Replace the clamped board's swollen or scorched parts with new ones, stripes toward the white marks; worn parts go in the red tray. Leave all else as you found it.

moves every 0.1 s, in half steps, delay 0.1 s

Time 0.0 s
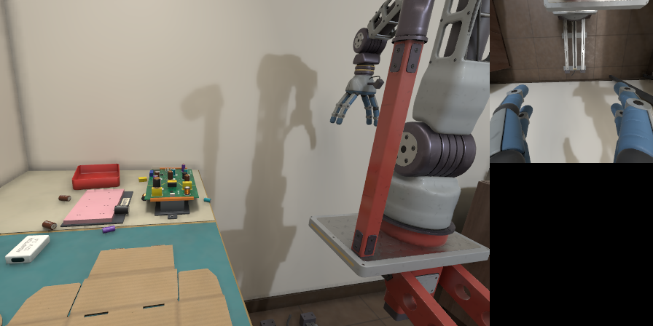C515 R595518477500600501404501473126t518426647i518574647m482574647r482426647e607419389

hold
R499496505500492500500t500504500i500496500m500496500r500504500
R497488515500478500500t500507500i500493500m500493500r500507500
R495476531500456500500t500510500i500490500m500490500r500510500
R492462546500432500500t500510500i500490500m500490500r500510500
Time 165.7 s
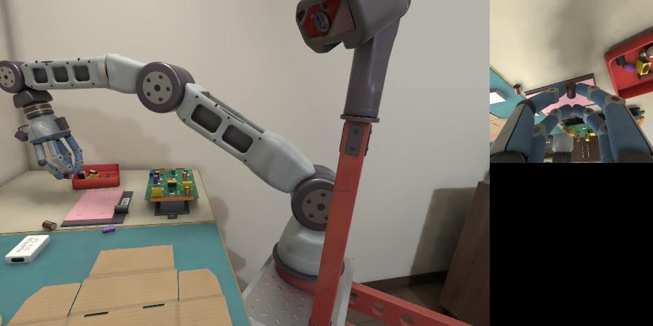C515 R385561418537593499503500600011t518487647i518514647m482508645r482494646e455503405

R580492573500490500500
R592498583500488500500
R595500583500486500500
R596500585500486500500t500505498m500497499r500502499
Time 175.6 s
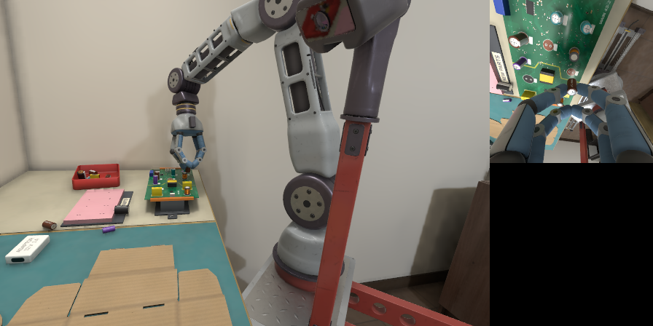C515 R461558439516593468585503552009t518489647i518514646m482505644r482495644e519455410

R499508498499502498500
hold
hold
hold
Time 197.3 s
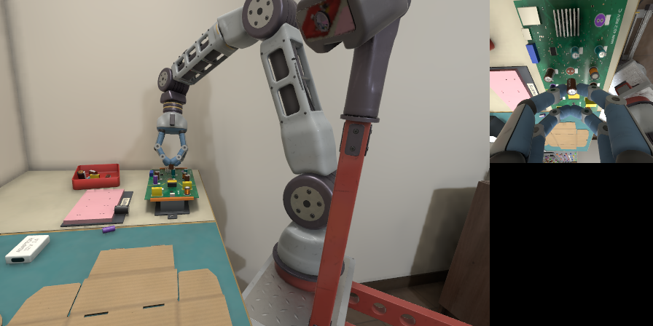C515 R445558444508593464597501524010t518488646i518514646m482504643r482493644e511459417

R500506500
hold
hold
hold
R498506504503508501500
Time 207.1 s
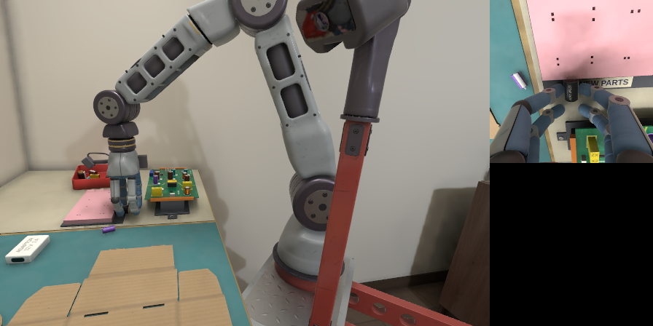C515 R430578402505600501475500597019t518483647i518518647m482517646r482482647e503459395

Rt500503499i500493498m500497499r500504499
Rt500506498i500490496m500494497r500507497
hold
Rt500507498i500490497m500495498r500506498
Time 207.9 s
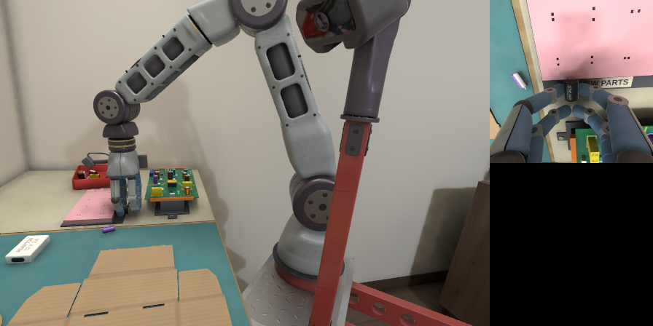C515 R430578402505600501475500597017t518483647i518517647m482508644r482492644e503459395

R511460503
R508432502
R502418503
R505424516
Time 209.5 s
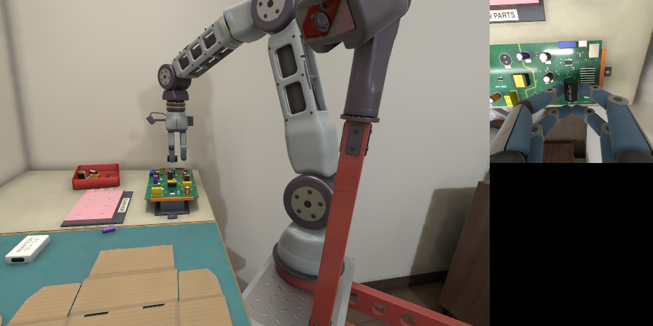C515 R447558464504600500473501596017t518484647i518517647m482508644r482492644e515457413

R515524561
R508532533
R503530512
R500520500
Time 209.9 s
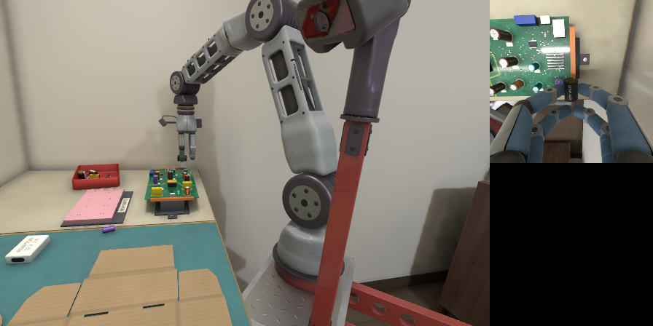C515 R451562478504600500473501596017t518484647i518517647m482508644r482492644e513460421

hold
hold
hold
hold
R501508502502498499500
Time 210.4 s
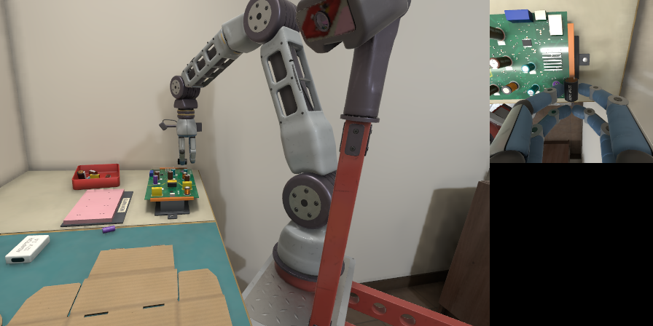C515 R451565478504600501473500596017t518484647i518517647m482508644r482492644e512460421

R502516503502498496500
R503518501
R502512499501500497500
R500506500
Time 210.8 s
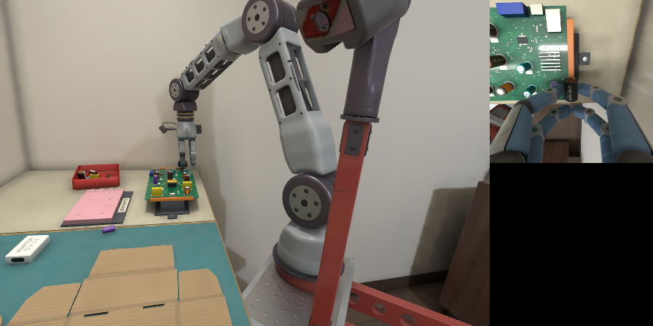C515 R451567478506600502472500596017t518484647i518517647m482508644r482492644e511461422

hold
hold
hold
R500502500499500503500t500503499i500495499
R501502502499500505500t500501500i500499500
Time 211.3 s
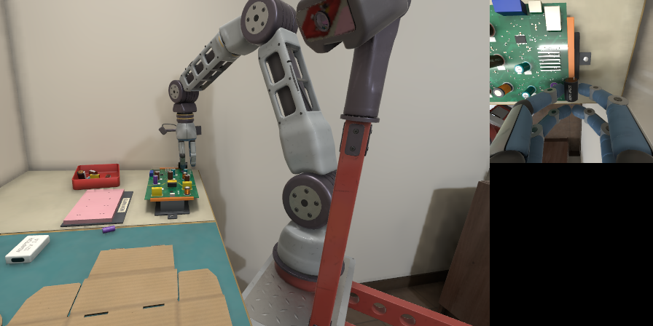C515 R451568478507600502472500596017t518484647i518517647m482508644r482492644e511461422

R501502502497500506500t500499500i500501500m500501500r500499500
R502502499497500506500t500499500
R502502499498500508500t500499500i500501500m500502500r500498500
R502502499499500510500t500501500i500499500m500501500r500499500
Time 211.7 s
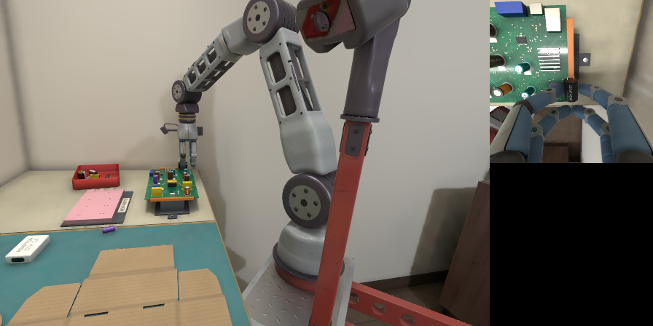C515 R451568478502600500472500596020t518482647i518518647m482508644r482492644e512460422

R503502501496500516500t500497499i500503499m500503500r500497500
R507502500491500528500t500494499i500506499m500509501r500491501
R510506501485500546500t500494500m500511502r500489502
R511510503482500560500t500497500i500503500m500511502r500489502
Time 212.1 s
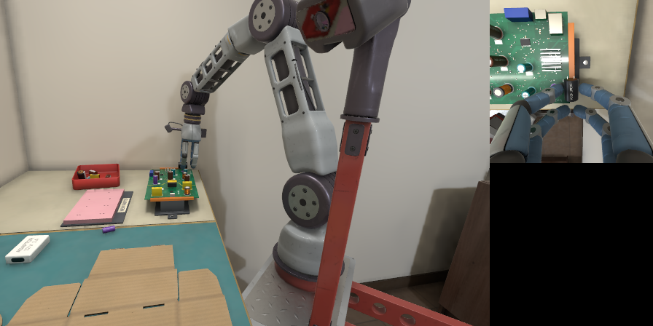C515 R452569478489599497472500596025t518480646i518520646m482512644r482489644e516459422

R511512503482500564500m500507502r500493502
R508516502483502566500r500493503
R505522501481502567500m500502501r500492504
R501528502479500570500r500490505
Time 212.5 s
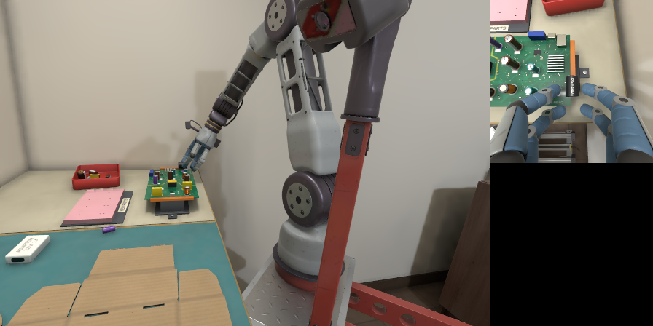C515 R453569478448584484472500596031t518477646i518523646m482522646r482483642e525458425

R497532502481500571500r500488507
R492532502485502565500m500501500r500486509
R497512502489502548500r500497502
R501504502494502525500r500503499
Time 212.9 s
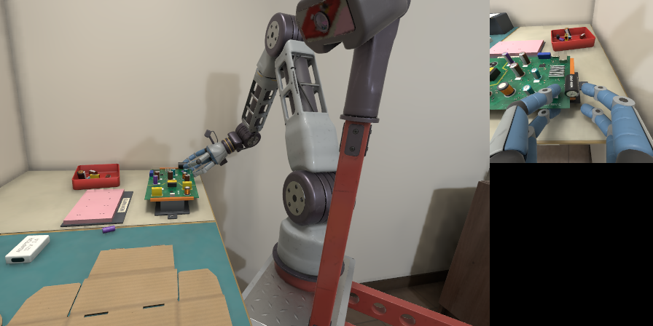C515 R453573478416548475472501596031t518477646i518523646m482523647r482473648e526466443

R500500500498500508500r500505498
hold
hold
hold
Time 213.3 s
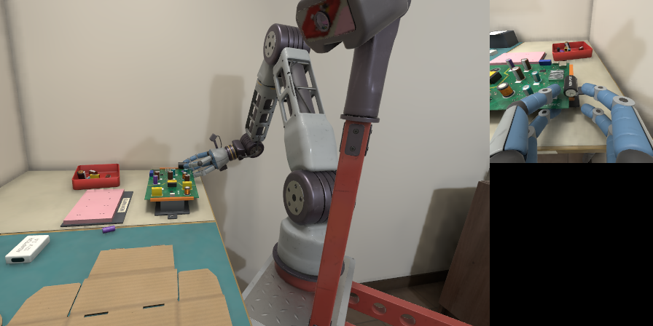C515 R453573479411537474472500596031t518477646i518523646m482523647r482476647e525469448

R499502498500498500500r500501500
R499504498t500501500i500499500m500498500r500502500
Rt500504500i500495500m500495500r500506500
Rt500508500i500492500m500492500r500509500
Ri500494500m500495500r500505500
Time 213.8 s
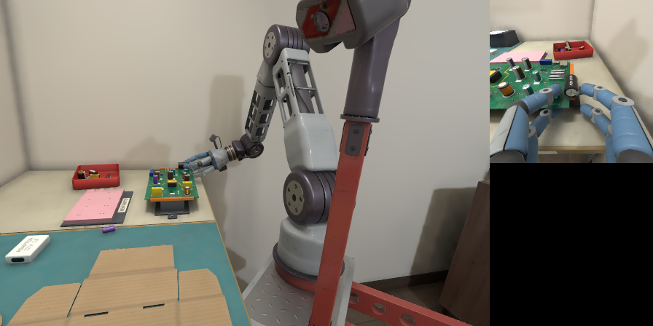C515 R452574478411537474472500596026t518479646i518521646m482521647r482479647e525469449

Ri500495500m500495500r500506500
Rt500501500i500498500m500499500r500502500
Rt500503499i500493498m500494498r500507498
Rt500506497i500489496m500491496r500509496
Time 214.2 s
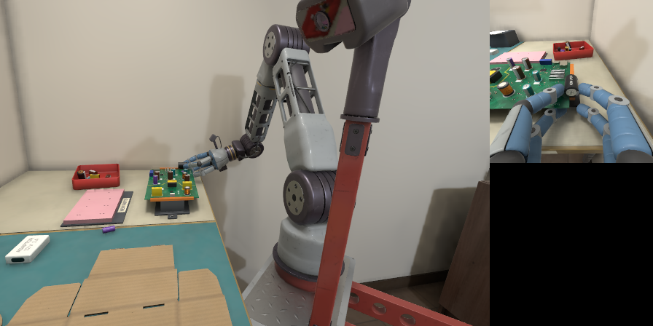C515 R452574478411537474472500596019t518483647i518518647m482516647r482485647e525469449

hold
Rt500508497i500489496m500493498r500507497
Rr500503499
Rm500498500
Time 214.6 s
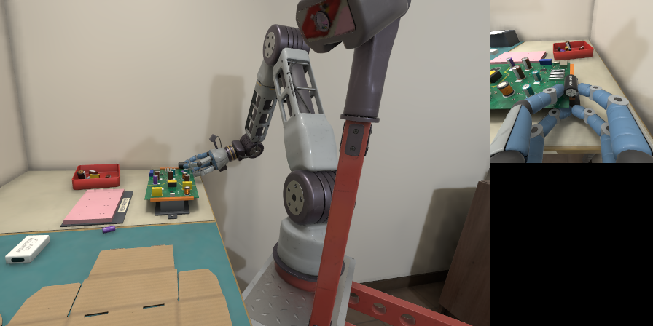C515 R452574478411537474472500596017t518484646i518516646m482507643r482493643e525469449

hold
R503500501t500509497i500487495m500496498r500504498
R514492504t500515495i500480492m500489495r500512495
R525484506t500517493i500476489m500485493r500515493
R531480510504500495500t500518492i500475488r500515492
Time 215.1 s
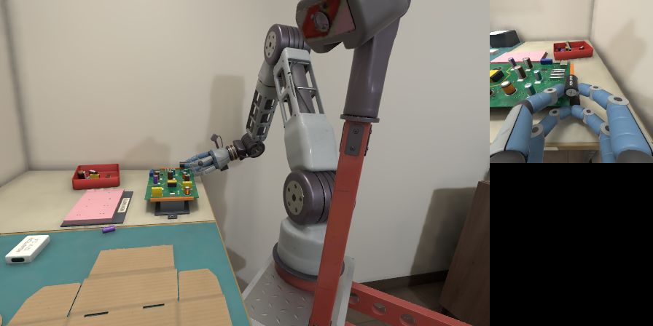C515 R454573479411537474472500596016t518485646i518516646m482506643r482494643e526469448

R533478509507502489500i500474488m500485492r500515492
R526470505515504475500
R517464502521506465500
R510458501519506466500
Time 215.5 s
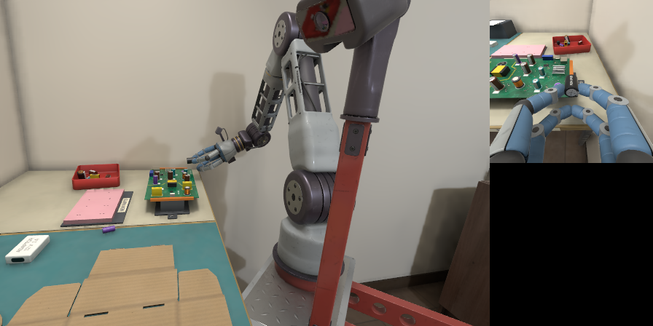C515 R460568481416550479473496596015t518485646i518516646m482506643r482495643e531463440

R508458502514506476500
R504466502508504486500
R501474497
R496476489496502493500
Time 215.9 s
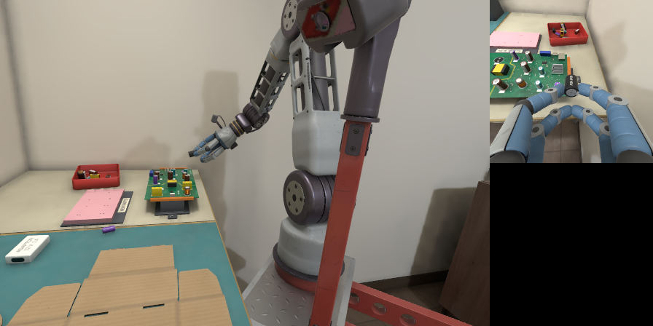C515 R462560481425564487476491597015t518485646i518516646m482506643r482495643e534456424

R492476479487506487500
R485484458478516474500
R478494439469524463500
R475498426466530457500
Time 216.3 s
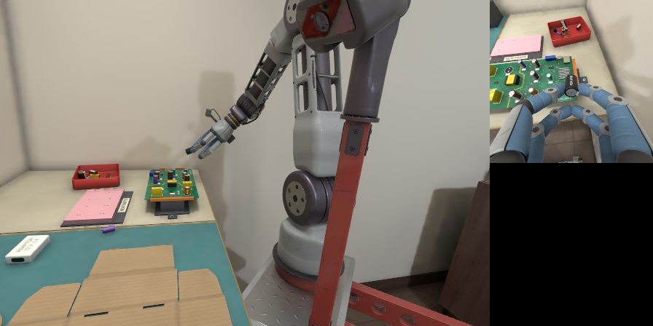C515 R460556474433573485484505598015t518485646i518516646m482506643r482495643e534454417

R474498425465534453500
R473498423466536450500
R471498422470540448500
R472498421473542446500
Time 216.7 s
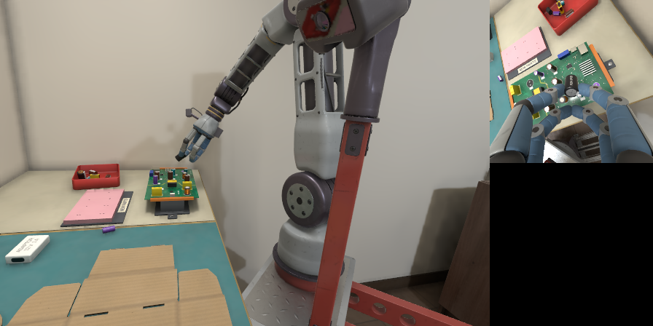C515 R455557458456588479514529595015t518485646i518516646m482506643r482495643e533452408

R471498419476542447500
R470500418478546443500
R469500416482548441500
R469500419487548443500
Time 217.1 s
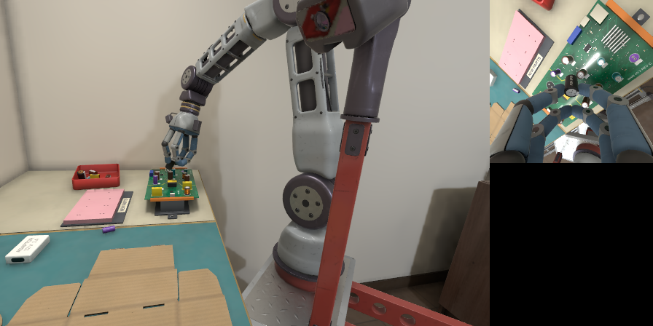C515 R449556440486596474555529578015t518485646i518516646m482506643r482495643e527453406

R472500424491544445500
R476500435494536455500
R482500450498528464500
R488504468499520475500
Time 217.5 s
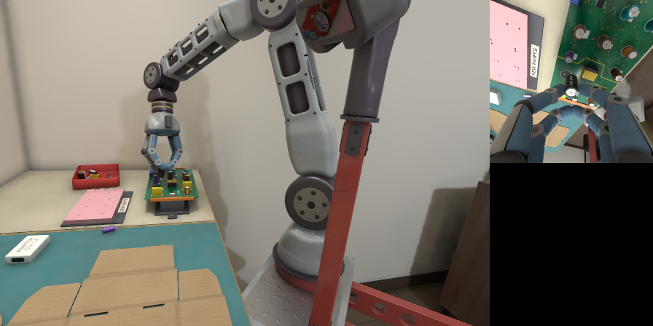C515 R444556425512594469582508557015t518485646i518516646m482506643r482495643e515456407

R492510482499512487500
R498510492
hold
R500500500500500500500
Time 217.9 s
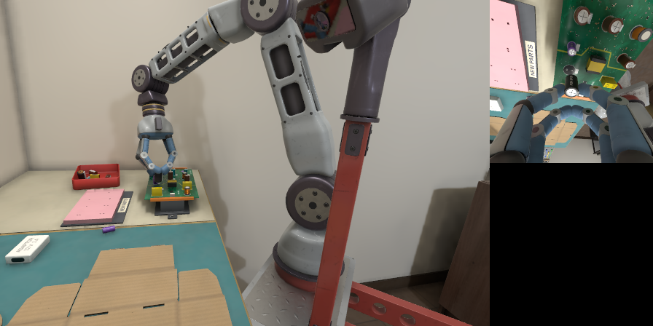C515 R443558421519593468586500550015t518485646i518516646m482506643r482495643e510458407

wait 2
R493510504
R490518506501498502500
R491520505
R497516502
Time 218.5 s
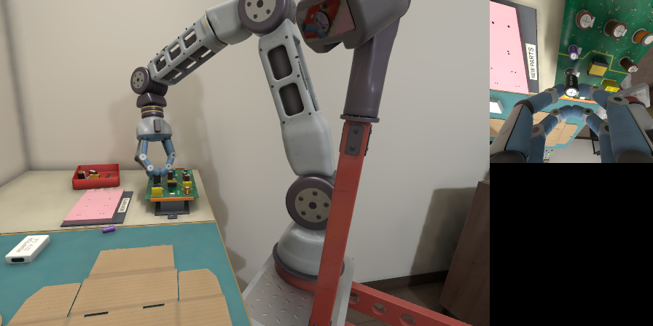C515 R442560422519593468586500551015t518485646i518516646m482506643r482495643e508458408

R500512500
R501506497
R501504497
hold
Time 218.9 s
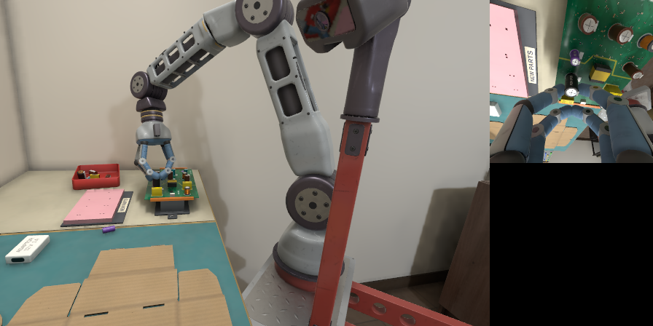C515 R442562422518593468586500551015t518485646i518516646m482506643r482495643e507459409

hold
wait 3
R502500499
R503502498
R503504498
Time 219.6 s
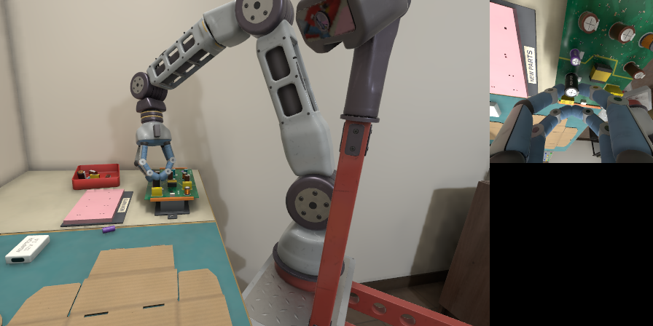C515 R442563422518593468586500551015t518485646i518516646m482506643r482495643e507459409

hold
R500502500
R500504500
hold
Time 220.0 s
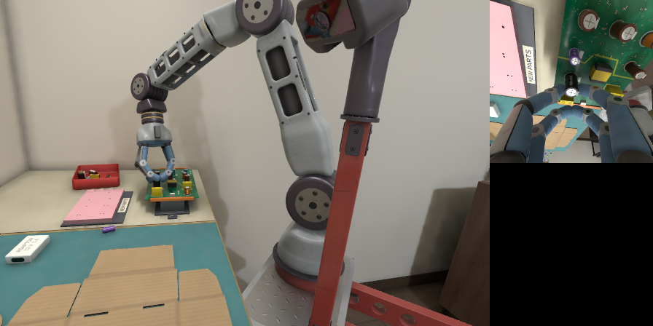C515 R442563422518593468586500551015t518485646i518516646m482506643r482495643e507459408

R500502500
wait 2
R500504500
R499506498
R501508497
R502510499
R502512499
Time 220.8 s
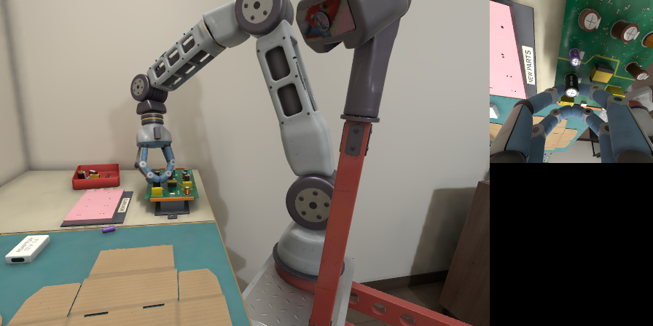C515 R442564422518593469586500551015t518485646i518516646m482506643r482495643e507459408

hold
R501512497
hold
hold
R502502499
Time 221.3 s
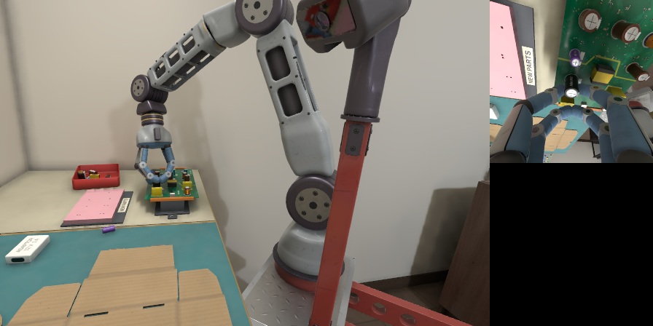C515 R442565422518593469586501551015t518485646i518516646m482506643r482495643e507459408

R501496502
hold
R500498500
hold
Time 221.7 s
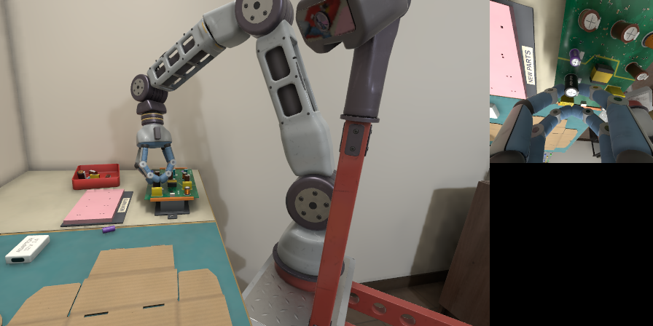C515 R442564422518593468586500551015t518485646i518516646m482506643r482495643e507459408

hold
Rt500509497i500487496m500493497r500508497
Rt499500500i500499500m500499500r500501500
Rt500499500i500501500m500501500r500499500
hold
Rt500500499i500500499m500501499r500499499
Rt500499500i500501500
Rt500495499i500505499m500505500r500495500
Rt500493500i500507500m500511502r500489502
Rt500495500i500505500m500512503r500488503
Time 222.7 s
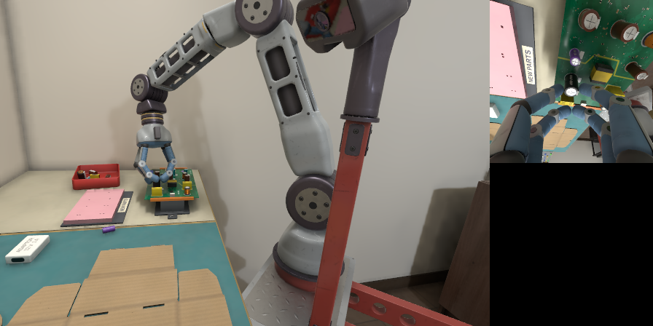C515 R442564422518593468586500551024t518480646i518520646m482510643r482491643e507459409

Rt500499501i500501501m500510503r500490503
R500490500m500506502r500494502
R500474500t500501500r500496501
R500464500i500499500
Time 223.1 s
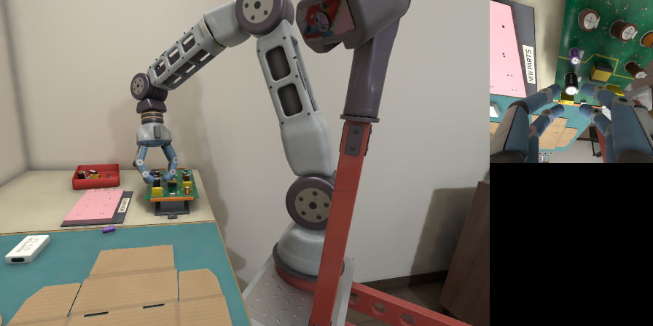C515 R442562422518593468586500551030t518477647i518523647m482521646r482480646e507459408

R500470500m500501500
R499480498499492503500m500501500
R497488495497482506500
R495494487495464515500
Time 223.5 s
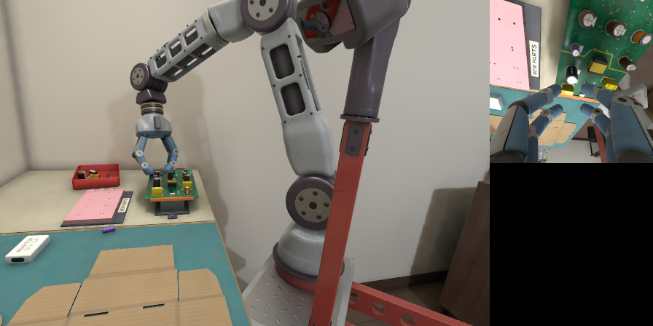C515 R442557421518593469584502555029t518478646i518523647m482522646r482478647e510458407

R492498479493442523500
R489500474491422528500i500499500
R487500470489410532500
R485500467490402534500
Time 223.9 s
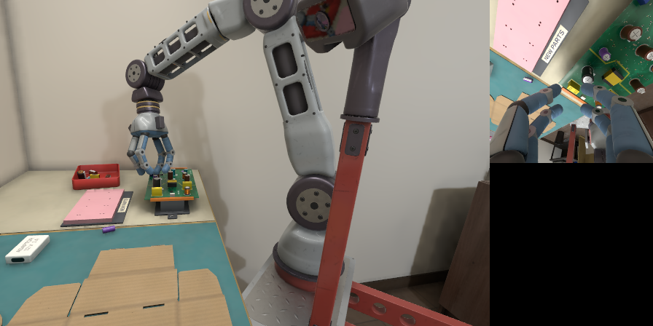C515 R440556417516594472549517585029t518478646i518522647m482522646r482478647e511457405

R487500466491400536500
R487500466491398533500t500501500i500497499m500498500r500503500
R487500466492398530500t500506498i500490497m500491497r500509497
R485500467492398530500t500502500i500497499m500497499r500503499
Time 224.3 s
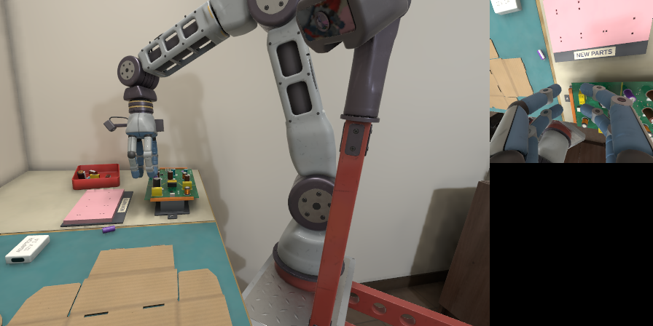C515 R437556410513596476474526593027t518478646i518521647m482522646r482479647e512456402

R485500467494398529500t500500501i500502500m500501500r500498500
R487500466496398528500m500504502r500496502
R487500466496396528500
R487500466496396525500
